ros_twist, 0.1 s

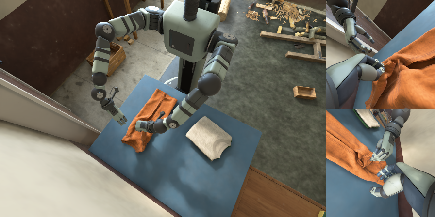R 616 -103 927, 1 0 -100, 31 95 0, 34, tips 13 16 105, 18 62 106, 3 62 105, -11 63 102. L 597 10 884, 5 -16 -99, -32 93 -17, 0, tips 17 -48 99, 20 -53 107, 6 -41 103, -10 -40 102. Base. Camera 714 271 1748, -30 -23 -93, -52 86 -5

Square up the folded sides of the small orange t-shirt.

right_twist: {linear: {x: 0.000, y: 0.000, z: 0.000}, angular: {x: 0.00, y: 0.00, z: 0.00}}
right_gripper: {position: 0.033}
right_thumb: {thumb_x: 0.000, thumb_y: 0.000, thumb_z: 0.000}
right_index: {index_x: 0.000, index_y: 0.000, index_z: 0.000}
right_middle: {middle_x: 0.000, middle_y: 0.000, middle_z: 0.000}
right_ring: {ring_x: 0.000, ring_y: 0.000, ring_z: 0.000}
left_twist: {linear: {x: 0.008, y: 0.001, z: 0.035}, angular: {x: 0.00, y: 0.00, z: 0.00}}
left_gripper: {position: 0.000}
left_thumb: {thumb_x: 0.000, thumb_y: 0.000, thumb_z: 0.000}
left_index: {index_x: 0.000, index_y: 0.000, index_z: 0.000}
left_middle: {middle_x: 0.000, middle_y: 0.000, middle_z: 0.000}
left_ring: {ring_x: 0.000, ring_y: 0.000, ring_z: 0.000}
cmd_vel: {linear: {x: 0.000, y: 0.000}, angular: {z: 0.00}}
